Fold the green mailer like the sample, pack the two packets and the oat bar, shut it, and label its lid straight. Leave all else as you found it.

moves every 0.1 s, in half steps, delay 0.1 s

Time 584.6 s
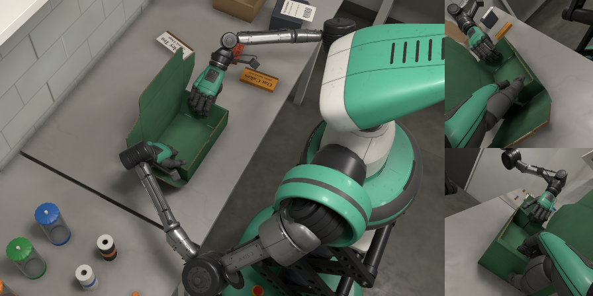C559 R508820475489597478455475414026t515525624i521566625m504566625r487568622l472570609e604772512 L475817416489599489453485413000t564404580i523420605m505416611r487422606l468431591e509781333

R494520496520500490500i500501500m500502500
R493518495519500489500t500499500i500502500m500503500r500502500l500502500
R495520494519500489500i500502500
R496516495518500491500t501507499i500498500m500498500r500496500l500496500
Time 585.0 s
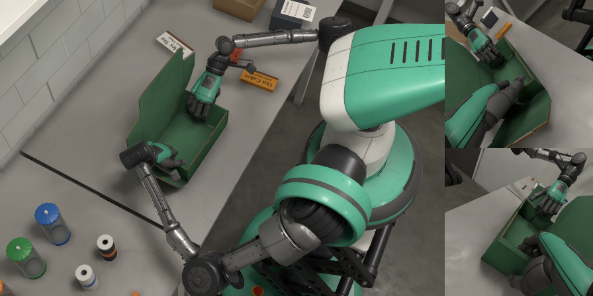C559 R508824474496599491454490412031t515523624i521569625m504569625r487570622l472572609e601771512 L475817416489599489453485413000t564404580i523420605m504416611r487422606l468431591e509781333

R498512501511500495500t502523494i499489498m500493499r500494500l500494500
R500506504t504536487i499482495m500490497e500492504
R501504506498500501500t504537485i499483495m500491497 Lm501499500
R500500504495500503500i500485495m500493498r500498500l500498500
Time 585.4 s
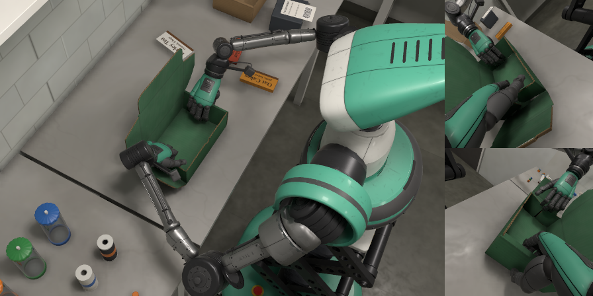C559 R509826475499600498454497411007t516538621i520559623m504562623r487564622l472566609e599770512 L475818416489599489453485413000t564404580i523420605m504416611r486422606l468431591e509781333

R497496504493500503500t502522490i500485494m501494498r500496500l500496500 Lr500498502
R498496505495500503500i500483493m501493498r500495500l500495500
R499498507495500503500t502522490i499482493m500492498r500496500 Li500499502
R501498506495500503500t502523489i498481493m500491497r500497500l501497500 Lm499501500
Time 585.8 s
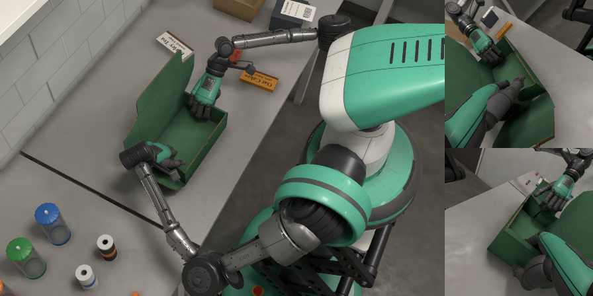C559 R509825476497600494454493411004t516541621i522560623m505560623r487560622l472562609e600770513 L475818416489599489453485413000t564404580i523420605m505415611r487422606l468431591e509781333

R502500508i498480492m500490496r501494498 Lr500497502
R500498509496500502500t502524488i499478491m501488495r501493497l500497500
R501498511495500503500
R501500511493502503500l501497499
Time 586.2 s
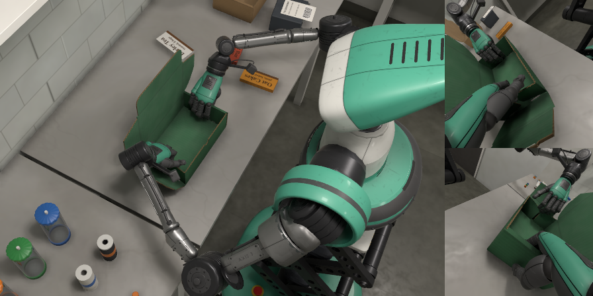C559 R509825476495599491455489412003t516542621i522560624m504559624r487559622l472560610e601770513 L475818415489599489453485413000t564404580i523419605m504416611r487422606l468431591e509781333

R503500510495502503500
Li501499501
Li501499500r499498502
hold
Li501500500
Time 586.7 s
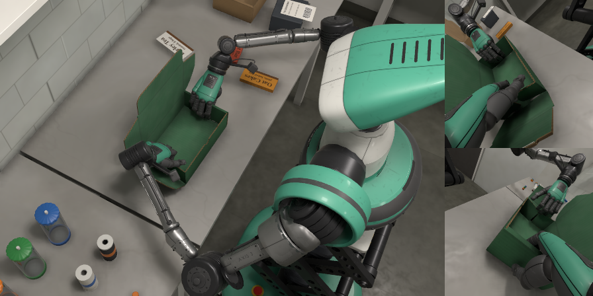C559 R509825476494599488454486412003t517541621i523559625m505559624r487559622l473560609e602771513 L475818416489599489453485413000t564404580i523419605m504416611r487421606l468431591e509781333

R496502502507500497500t500519492i497486494m500490495r501496498
R493504495521500488500t499515494i497488495m500491495
R491506491529502486500t498512496i498489496m500492496r500497499
R491506491531502485500t499511496i499488495r500498499l501500500 Lr499499502
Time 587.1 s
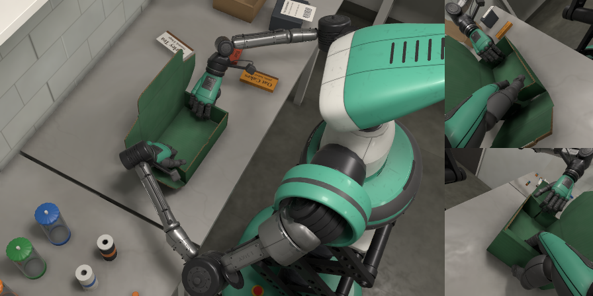C559 R509826476499600496454496411004t516540622i521559624m504558624r488558621l473558609e600770513 L475818416489599489453485413000t564404580i523419605m504416611r487421606l468431591e509781333

R493508495523500489500t499511496i500490496m500494497r500499500l499500500
R494510496514500493500t499510496i500492497m500496498l499500500 Li501501501
R496512497507500497500t499506498i500497499m500498499 Lr499498502
R497510499t500501500i499501501m500501501r500501500l501500500
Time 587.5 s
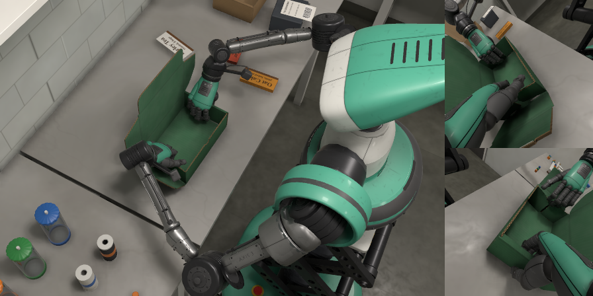C559 R509826475505599510454511412005t516537623i521557623m504557623r488557621l472558609e595768512 L475818416489599489453485413000t564404580i523420605m504416611r487422606l468431591e509781333

Rt500501500i500502501m500502501r500502500l501501500
Rt500500499i500503500m500503500r500503500l501502500 Li502500501
Rt500499500i500503500m500503500r500503500l500503500
Rt500498500i500504500m500504500r500504500l500504500 Li502499501r498498502
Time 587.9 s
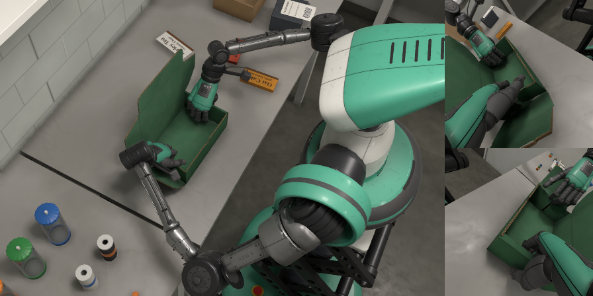C559 R508827475506599511454512412010t516535623i521560624m504559623r488559621l474559609e594769512 L475818416489599489453485413000t564404580i523420605m504416611r487422606l468431591e509781333

Rt500498499i500504500m500504500l500504500
R498502501t500498499
Ri500502500m500501500r500501500
Li501499502
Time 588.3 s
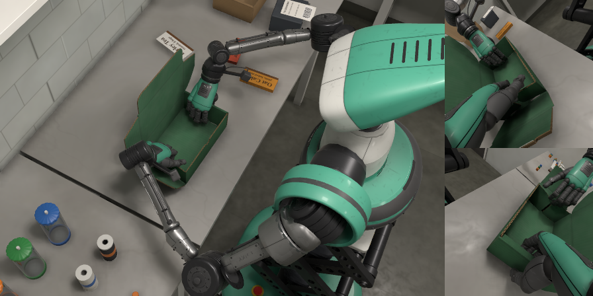C559 R508827475505599511454512412016t516532622i521564624m504563623r488563621l474564609e594769512 L475817416489599489453485413000t564404580i523420605m504416611r487421606l468431591e509781333

R499500503498500501500t500500501
R499496503495500503500 Lr499499502
R499474503489500505500t500501500
R499446503486500507500m500499500
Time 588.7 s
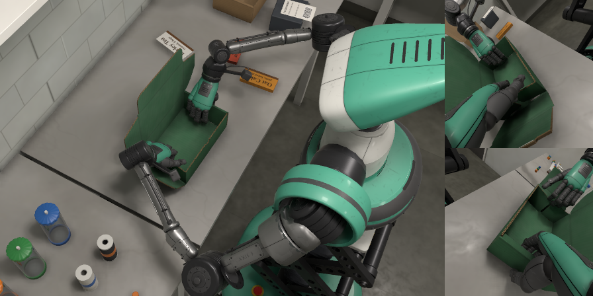C559 R509826475504600508454510412018t516532623i521565624m504564624r488563621l474564609e595769512 L475817416490599489453486413000t564404580i523420605m504416611r487422606l468431591e509781333

R500424504487500506500i500499500
R498418505491500504500m500498500e510472515
R505432511494502501500i500498500
R513456523i500497500
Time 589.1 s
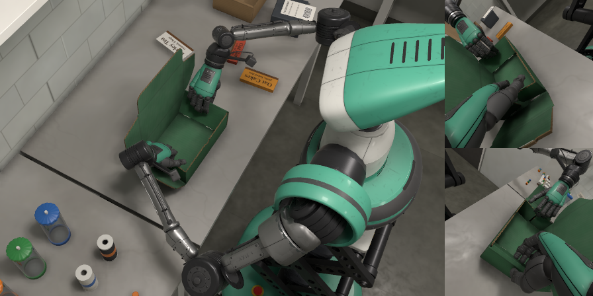C559 R509811476500600501454501411018t516532623i521565624m504564624r488563621l474564609e598765514 L475817416489599489453485413000t564404580i523419605m504416611r487422606l468431591e509781333

R515480522499504498500m501498499
R506492513500502500500i500498500 Li501500501
hold
R498502501m500501500 Lr499498501
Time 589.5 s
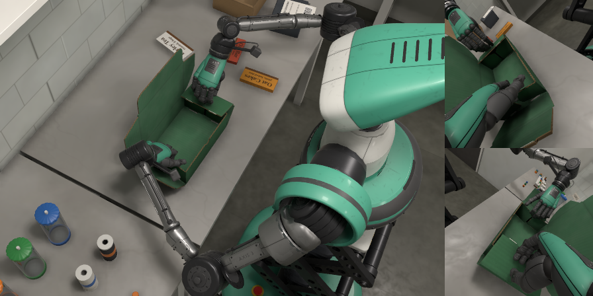C559 R511807479500600500452500412014t516532623i521562624m505562623r488563621l474564609e602762517 L475817416489599489453485413000t564404580i523420605m504416611r487422606l468431591e509781333

hold
R498504501 Lr499497501
R498516501
R498530501
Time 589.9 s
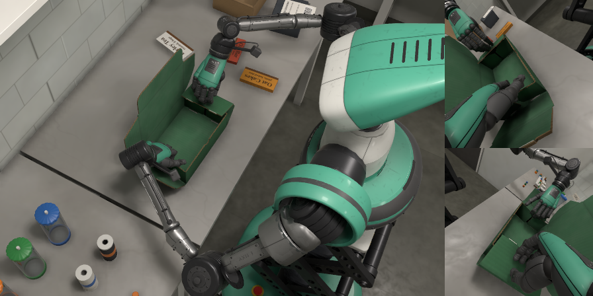C559 R511807479500600500452500412014t516533623i521561624m505563623r488563621l474564609e602762517 L475818416490599489453485413000t564404580i523420605m504416611r487421606l468431591e509781333

R499538503i500501500 Lr499499502
R500540504
R501540506m499501501
Ri500506503
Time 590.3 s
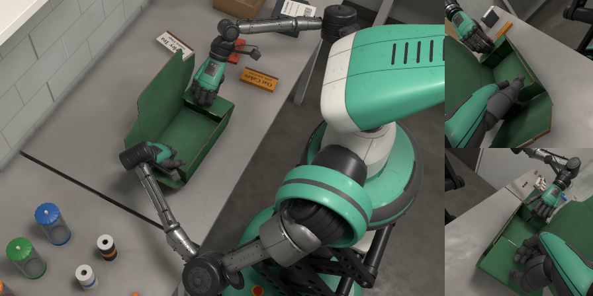C559 R511810478498600499452498412011t516533623i521557621m505560622r488563621l474564609e602764516 L475817415489599489454485413000t564404580i523420605m504416611r486421606l468431591e509781333

R503538510i500507503 Li502500501r499499501
Ri500509504m500504503
Ri500510504 Lr499500501
Ri500511505m500505504r500501501
Ri500512505
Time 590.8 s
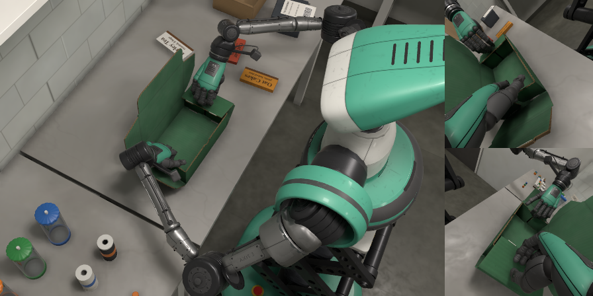C559 R511810478498600498452498412011t516533623i521557621m504560622r488563621l474564609e602764516 L475818415489599489454485413000t564404580i523420605m504416611r486422606l468431591e509781333

Ri500513505m500506504 Li502500500
R503530510t499496502m499507504r499503500l499504500 Lr500499502
R507506514503504496500t500500501i500508503m500505503r500502500
R511486519499506498500t500497501i500507503r500502500 Lr500498502
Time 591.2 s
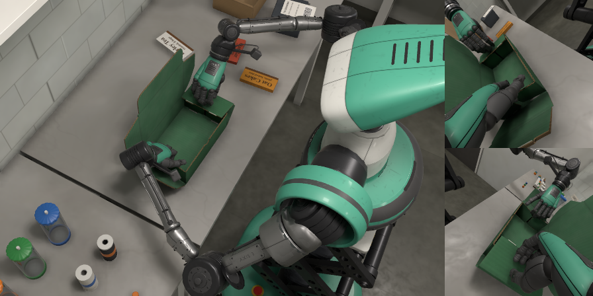C559 R512809479499600499452498413017t515531624i521561624m504564624r487565621l473567609e603763516 L475818416489599489454485413000t564404580i523420604m504416611r487423606l468431591e509781333

R514478524489504505500i501505502m500501502 Li502499501
R512472530481500511500 Li502499502
R513478531476498514500i500499500m500499500 Lr498497502
R513484536475498512500
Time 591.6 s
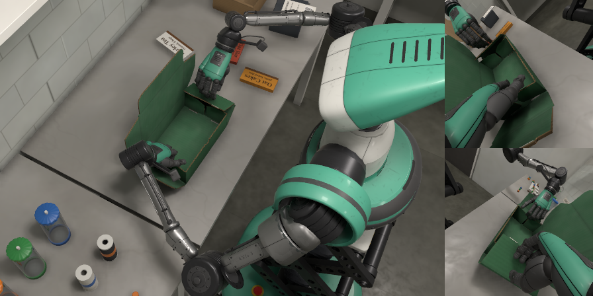C559 R514805483494599490451488414022t515529624i521566626m504565626r488566621l473568609e608762518 L475818416489599489453485413000t564404580i524420604m504416611r488422606l468431591e509781333

R518494542473498513500 Li501499502
R523500549469498515500e538498501
R528504553468500517500
R525512548470502517500
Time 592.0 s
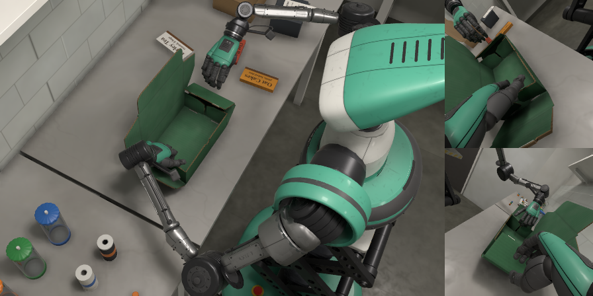C559 R518803491484594471454467418021t515529624i521565626m504565626r488566621l473568609e615762518 L475817416490599489453485413000t564404580i523419605m504416611r487422606l468431591e509781333

R514540529475500512500
R503566510478500510500
R494578496478500510500 Li501500501
R489566487477500513500
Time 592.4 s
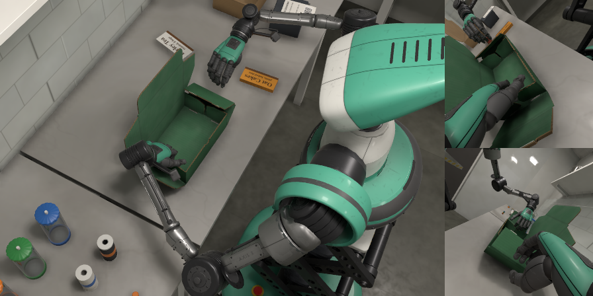C559 R521811496475586455458449425021t515529624i521565626m504565626r488566621l473568609e618766516 L475817416490599489453485413000t564404580i523419605m504416611r487422606l468431591e509781333

R482528471479500512500
R475494461482500509500
R475478461486500507500 Li500500501
R479484466487500506500
